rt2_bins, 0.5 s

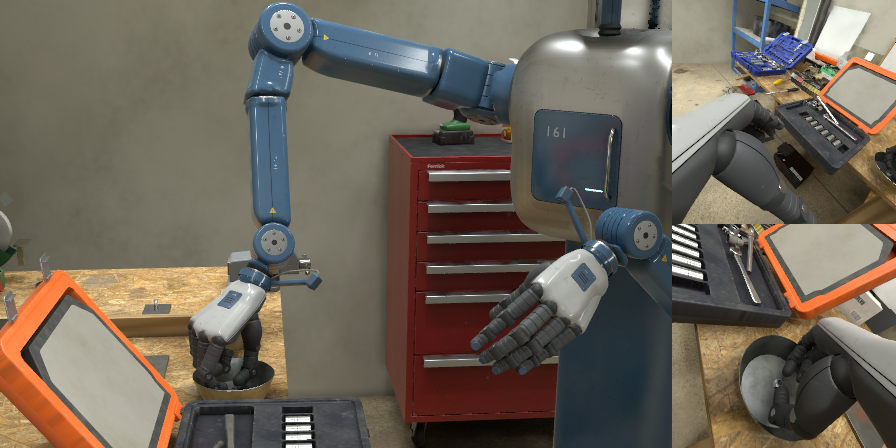R 745 -374 7, 6 -1 -100, 100 0 6, 7, tips 24 46 155, 25 87 157, 9 62 104, -14 58 89, -31 56 83. L 569 61 183, 29 -69 -66, -92 -38 -1, 136, tips 21 15 175, 30 -148 177, 6 -149 178, -18 -150 173, -40 -147 146. Camera 1780 755 698, -74 -63 -24, -65 76 0

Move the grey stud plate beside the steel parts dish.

0 128 128 142 128 128 128 242 128 128 128 128 128 128 128 128 129 128 127 131 128 128 128 128 128 128 128 128 128 0 128 128 128 128 128 128 128 128 128 128 128 128 128 128 128
